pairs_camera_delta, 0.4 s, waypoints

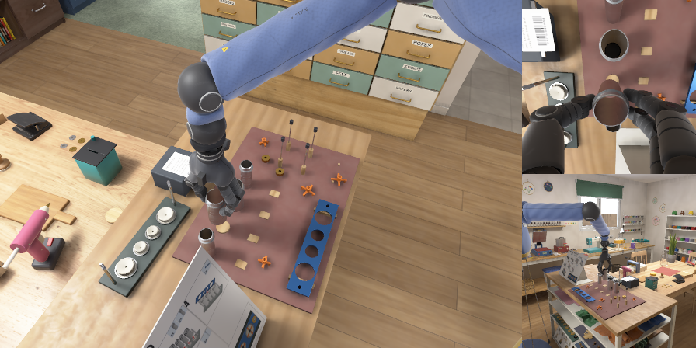R -118 70 923, -3 63 77, 90 36 -25, 40, tips 0 -31 176, 15 32 178, -15 31 177. Base. Camera 909, 2 -63 -77

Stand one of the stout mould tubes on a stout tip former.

position x=-69 y=-15 z=-77 rotation rx=-0.3 ry=+0.5 rz=-0.5 grip=-15 thumb thumb_x=+0 thumb_y=+19 thumb_z=-6 index index_x=+0 index_y=-16 index_z=-4 middle middle_x=+0 middle_y=-15 middle_z=-4 | base forward=+0 left=+0 turn_left=+0.0
